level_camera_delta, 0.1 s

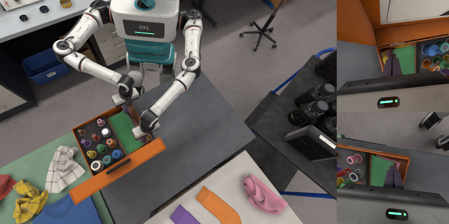R -206 945 399, -17 98 -11, 82 20 53, 2. L -97 945 229, -19 98 -12, -82 -22 -52, 2. Base. Camera 1849, 4 92 39, 100 -5 0

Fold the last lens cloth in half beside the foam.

R504503502501500499501 L503503502500500499498
